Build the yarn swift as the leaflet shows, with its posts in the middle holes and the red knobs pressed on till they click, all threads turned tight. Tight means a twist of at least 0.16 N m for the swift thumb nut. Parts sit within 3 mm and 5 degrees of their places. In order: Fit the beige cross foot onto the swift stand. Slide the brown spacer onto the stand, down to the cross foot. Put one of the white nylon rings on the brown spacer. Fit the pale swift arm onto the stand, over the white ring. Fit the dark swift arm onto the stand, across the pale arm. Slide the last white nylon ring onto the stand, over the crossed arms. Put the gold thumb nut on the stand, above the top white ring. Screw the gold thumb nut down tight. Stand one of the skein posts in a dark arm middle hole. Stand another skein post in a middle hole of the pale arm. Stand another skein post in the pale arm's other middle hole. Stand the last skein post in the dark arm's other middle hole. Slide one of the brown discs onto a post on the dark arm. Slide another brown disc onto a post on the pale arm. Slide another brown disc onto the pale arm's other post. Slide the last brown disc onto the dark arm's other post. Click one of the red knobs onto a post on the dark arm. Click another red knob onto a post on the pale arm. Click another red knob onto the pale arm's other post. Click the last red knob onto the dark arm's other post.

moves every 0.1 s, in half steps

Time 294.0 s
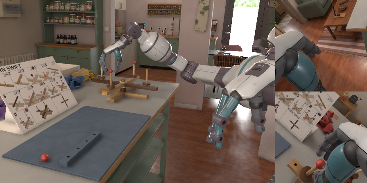C517 R464572596497600499400497507038t521529653i534587655m509588655e585580622 L560562379500600500590500545119t521514652i530370654m506370654e653538302

R496474482
R491466458
R482482424e474462493
R478506399502498501500
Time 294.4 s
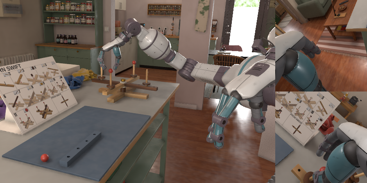C517 R463568588497600499400497507038t521529653i534587655m509588655e582575621 L560562379500600500590500545119t521514652i530370654m506370654e653538302

R474520388
R475524391500496500500
R474524390498494499500
R475522391498492499500
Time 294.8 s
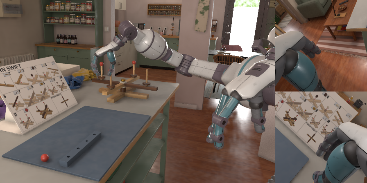C517 R457572566497600500400497504038t521529653i534587655m509588655e575568618 L560562379500600500590500545119t521514652i530370654m506370654e653538302

R476522389500492500500
R476522389500492500500
R475522391500494500500
R474522390497494501500
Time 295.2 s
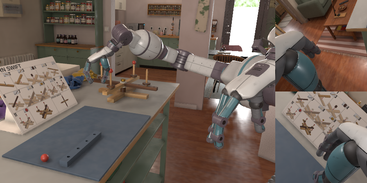C517 R452577543498600500400498499038t521529653i534587655m509588655e566559612 L560562379500600500590500545119t521514652i530370654m506370654e653538302

R474522390497492501500
R475522391500492500500
R475520391500492500500
R476522389500492500500e443462446
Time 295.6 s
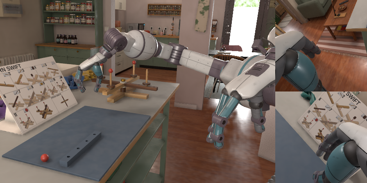C517 R447582520499600500400499494038t521529653i534587655m509588655e555549603 L560562379500600500590500545119t521514652i530370654m506370654e652538302

R475522391499492502500
R475524391499494502500
R474522390497494501500
R474520388498492499500
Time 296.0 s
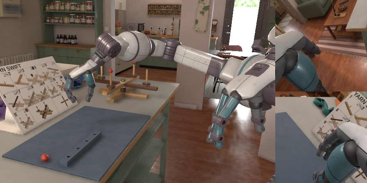C517 R442586498499600500401499489038t521529653i534587655m509588655e543541591 L560562379500600500590500545119t521514652i530370654m506370654e653538302

R475522391500492500500
R475520391499492502500e447478421
R475522391499494502500e448488419
R474522390499494502500
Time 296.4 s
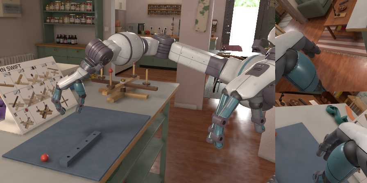C517 R437591475500600500401500484038t521529653i534587655m509588655e532536574 L560562379500600500590500545119t521514652i530370654m506370654e653538302

R474522390500494500500
R476522389500492500500
R476520389499492502500
R474524393499494502500e462504406
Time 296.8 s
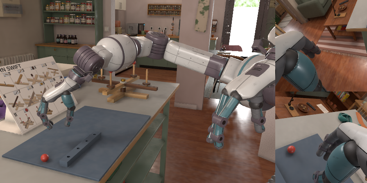C517 R432596452501600500402501479038t521529653i534587655m509588655e522533555 L560562379500600500590500545119t521514652i530370654m506370654e653538302

R476530398499496502500e463512405
R478540411t500502500i500497500m500497500
R484544437499498502500i500499500m500499500
R490542467t501512498i499494499m500494498
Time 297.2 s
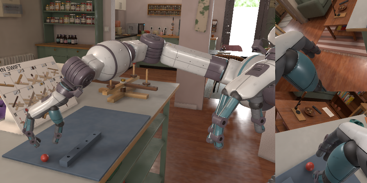C517 R428604434501600500403501477035t521530653i534585655m509586655e516536538 L560562379500600500590500545119t521514652i530370654m506370654e653538302

R496522491t500501500i500498500m500498500
Rt500501500i500498500m500498500
R501498503t501510498i500494499m500495499
Rt500499501i501500500m500500501
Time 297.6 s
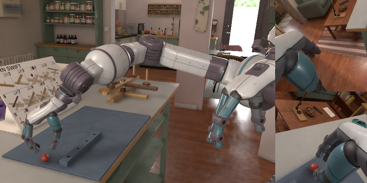C517 R427607433500600500403500477025t522536652i533581654m509582654e516537537 L560562379500600500590500545119t521514652i530370654m506370654e653538302

R500508500i500502500
R500528500m500503501
R500544500t500501501i500498501m500497500
R501544498500498500500t500505500i500496500m500494499
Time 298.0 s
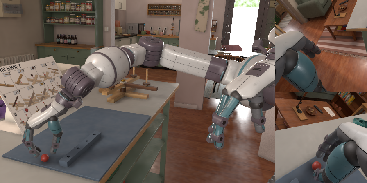C517 R427611433500600500403500477028t521534653i534583655m509583655e515539536 L560562379500600500590500545119t521514652i530370654m506370654e653538302

R501532498t500506500i500495500
R500518500t500506500i500494500m500495500
Rt499500500m500496500
Rt500504499i500499500m500499500
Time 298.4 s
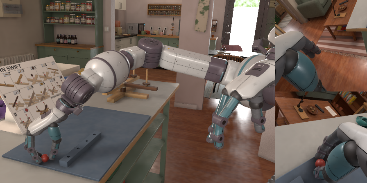C517 R427616433500600500403500476018t522538654i534577655m509577655e515540536 L560562379500600500590500545119t521514652i530370654m506370654e653538302

Rt502519494i499493497m500493497
Rt504533488i498487495m499488494
Rt504537484i497483493m499484492
R503492504t504535485i497482493
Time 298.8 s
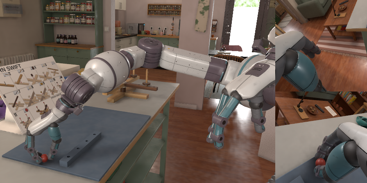C517 R428616433500600500403500476013t522543653i534577654m508576654e515540536 L560562379500600500590500545119t521514652i530370654m506370654e653538302

R507474513i496481493m499482492
R515454531e513484539
R528446561500502500500e522484569
R541452588e532486595
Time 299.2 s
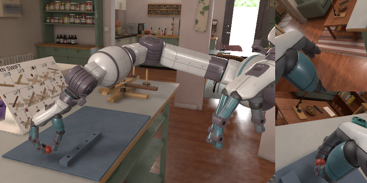C517 R431608439500600500403500476013t523543653i533577655m508575654e517538544 L560562379500600500590500545119t521514652i530370654m506370654e653538302

R547462601500502500500e540490606
R552472606500504500500e545498609
R552476606501506498500e549504606
R552476606501506498500e550512600
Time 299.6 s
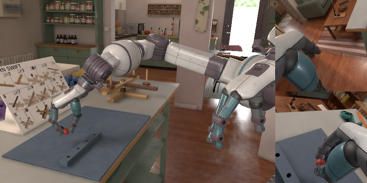C517 R440601460498600499402498479013t523543653i533577655m508575654e527537566 L560562379500600500590500545119t521514652i530370654m506370654e653538302

R550476605501506498500
R550476605501506498500
R552478606501508498500t502534485i498480492m500484492
R552478606501508498500
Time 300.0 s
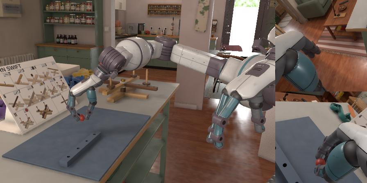C517 R451596481498600500401498483013t523543653i533577655m508575654e539541586 L560562379500600500590500545119t521514652i530370654m506370654e653538302

R552478606501506498500
R552478606501506498500
R552476606499508497500
R550476605501508498500
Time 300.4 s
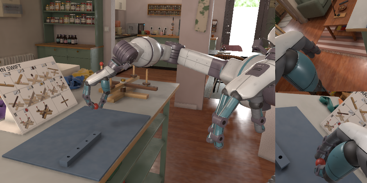C517 R461591502498600499401497488012t522543653i535576654m508575654e554549602 L560562379500600500590500545119t521514652i530370654m506370654e653538302

R549476606501506498500
R552478606501506498500
R552478606501506498500
R552476606501508498500
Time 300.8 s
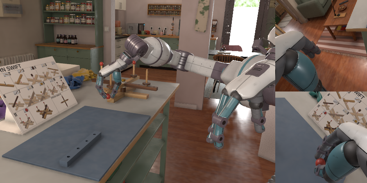C517 R472586524497600499400497493012t522543653i535576654m508575654e569563615 L560562379500600500590500545119t521514652i530370654m506370654e653538302

R549476606501508498500e570564538
R550476605501506498500
R552478606501506498500
R552476606501506498500
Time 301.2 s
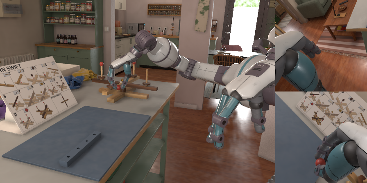C517 R482581545496600499400496497012t522543653i535576654m508575654e584577621 L560562379500600500590500545119t521514652i530370654m506370654e653538302

R551476607501508498500
R549476606501508498500
R549476606501506498500
R551476607501506498500e549540506
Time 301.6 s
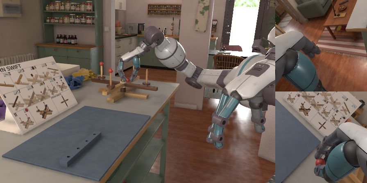C517 R492576567496600499400496502012t522543653i535576654m508575654e595589623 L560562379500600500590500545119t521514652i530370654m506370654e653538302

R551476607501508498500t501534486i496481493
R552476606503508499500
R550474605503506499500
R549476606501506498500
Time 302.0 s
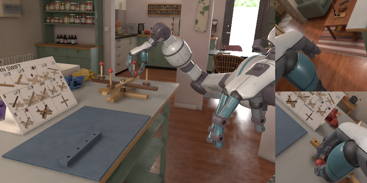C517 R503571588495600500400495507012t522543653i535576654m508575654e605597624 L560562379500600500590500545119t521514652i530370654m506370654e653538302

R551476607
R550478605501504498500e548504508
R548480599e560484515
R542488587e562476516
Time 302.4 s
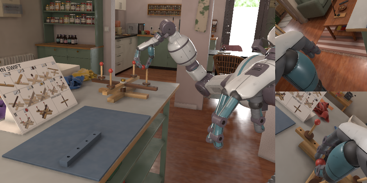C517 R513567609496600499401496509012t522542653i535576654m508575654e613599625 L560562379500600500590500545119t521514652i530370654m506370654e653538302

R530502562e548496508
R515512535
R504510514
R501504503
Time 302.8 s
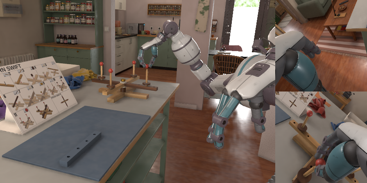C517 R517568618496600500401496509012t522542653i535576654m508575654e620599626 L560562379500600500590500545119t521514652i530370654m506370654e653538302

hold
hold
R503504499
R503506499
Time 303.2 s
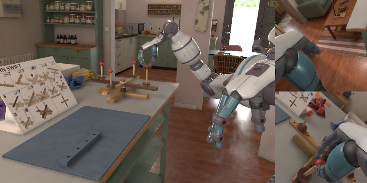C517 R517568618496600500401496509012t522542653i535576654m508575654e620599626 L560562379500600500590500545119t521514652i530370654m506370654e653538302

hold
R501502498
R501506498
R500512500
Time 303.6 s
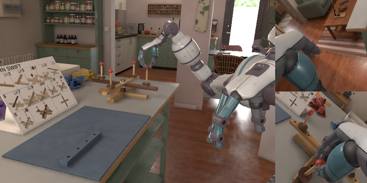C517 R517569617496600500401496509012t522542653i535576654m508575654e621600625 L560562379500600500590500545119t521514652i530370654m506370654e653538302

R500514500
R500514500
R500510500
hold
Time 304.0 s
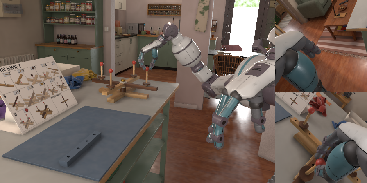C517 R517572617496600500401496510012t522542653i535576654m508575654e622601625 L560562379500600500590500545119t521514652i530370654m506370654e653538302

hold
hold
R505508498502500505500
R509516496504500509500
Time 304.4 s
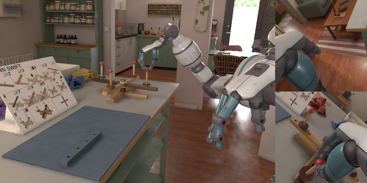C517 R518573617494600501401494509012t522542653i535576654m508575654e623602625 L560562379500600500590500545119t521514652i530370654m506370654e653538302

R514522496503500511500
R512524495504500509500
R506528497502500505500
R501534498501500503500
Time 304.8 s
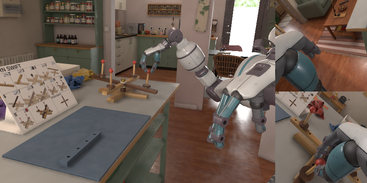C517 R520576616488599503401488509012t521542653i535575654m508575654e629608623 L560562379499600500590501545119t521514652i530370654m506370654e653538302

R497530501
R498522504t504535484i496483494m500484493
R494506506
R494490506498500495500
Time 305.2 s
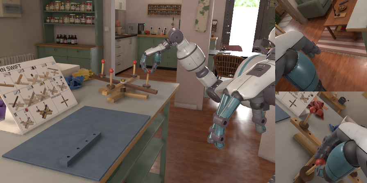C517 R520576616487599503401487509012t522543653i535576654m508576654e629609623 L560562379499600500590500545119t521514652i530370654m506370654e653538302

R495490504
hold
R500500500
hold
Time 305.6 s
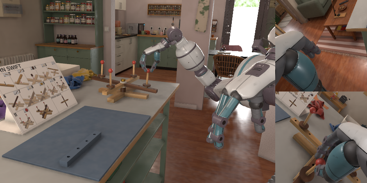C517 R519575617489599503401489509012t522543652i535576654m508576654e627607623 L560562379500600500590500545119t521514652i530370654m506370654e653538302

hold
hold
R498500504499500497500
R499498506497502496500
R501498507
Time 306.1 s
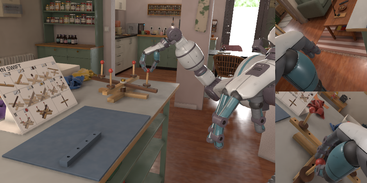C517 R519574617490599502401490510013t522543652i535576654m508576654e627606624 L560562379500600500590500545119t521514652i530370654m506370654e653538302

R502498505
R503500504
hold
R498500499499500497500
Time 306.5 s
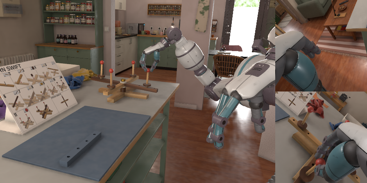C517 R519574618490599502401490510013t522543652i535576654m508576654e627606624 L560562379500600500590500545119t521514652i530370654m506370654e653538302

R496496498
R491490500498500492500
R486486504497500489500
hold
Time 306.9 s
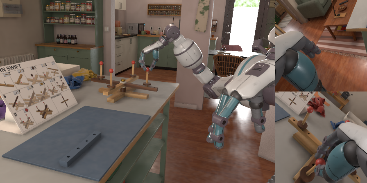C517 R518572618494600500401494510013t522543652i535576654m508576654e623603625 L560562379500600500590500545119t521514652i530370654m506370654e653538302

hold
hold
hold
Rt501518494i498491497m500491496
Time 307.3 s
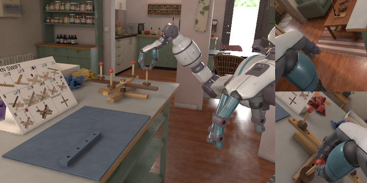C517 R518572618496600500401496510013t522543652i535576654m508576654e623602625 L560562379500600500590500545119t521514652i530370654m506370654e653538302

Rt499500500i500499500m500499500
Rt500499500i500501500m500501500
hold
Rt500501500i500501500m500501500
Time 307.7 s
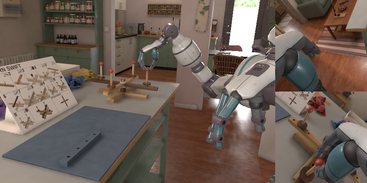C517 R518572618496600500401496510017t522540653i535578655m508578654e623602625 L560562379500600500590500545119t521514652i530370654m506370654e653538302

Rt500500499i500501500m500501500
Rt500496500i500505500m500505500
Rt500490500i499509500m500510500
Rt500488500i499510500m501511500
Rt500492500i499505500m501506500
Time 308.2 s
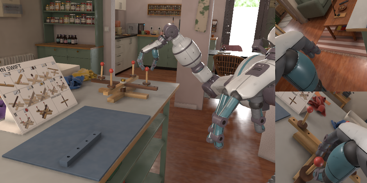C517 R518572618496600500401496510035t522532653i534587655m509587654e623602625 L560562379500600500590500545119t521514652i530370654m506370654e653538302

R500498500t500497500i499500500m500501500
hold
Ri500499500m500499500
Rm500499500
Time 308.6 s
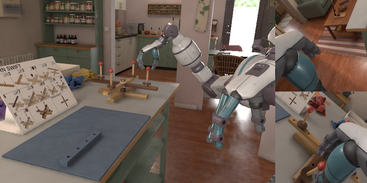C517 R518572618496600500401496510039t522528653i533587655m509588654e622602625 L560562379500600500590500545119t521514652i530370654m506370654e653538302

hold
hold
R500488500
R500468500
